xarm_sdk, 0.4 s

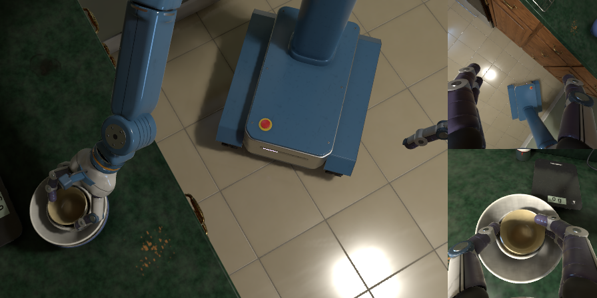R 761 -408 104, 56 -48 -68, -57 -81 11, 63, tips 0 -45 146, 12 27 145, -12 45 147. L 570 212 341, 34 -24 -91, -18 -97 19, 126, tips 0 75 145, 12 -74 147, -12 -74 147. Camera 850 -65 1068, -28 -8 -96, -27 96 0
right.set_servo_cartesian([760.8, -407.8, 103.8, 170.9, -46.9, -28.3])
right.set_gripper_position(426)
right.move_thumb(0.0, -44.5, 145.6)
right.move_index(11.5, 26.6, 145.5)
right.move_middle(-11.5, 44.9, 146.8)
left.set_servo_cartesian([569.9, 212.1, 341.1, 168.3, -21.7, -6.0])
left.set_gripper_position(850)
left.move_thumb(0.0, 75.2, 145.4)
left.move_index(11.5, -74.1, 146.5)
left.move_middle(-11.5, -74.1, 146.5)

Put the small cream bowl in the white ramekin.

right.set_servo_cartesian([761.0, -407.4, 103.4, 170.8, -46.9, -28.2])
right.set_gripper_position(703)
right.move_thumb(0.0, -62.8, 144.7)
right.move_index(11.5, 55.6, 146.5)
right.move_middle(-11.5, 57.1, 146.2)
left.set_servo_cartesian([570.0, 212.2, 341.0, 168.3, -21.6, -6.0])
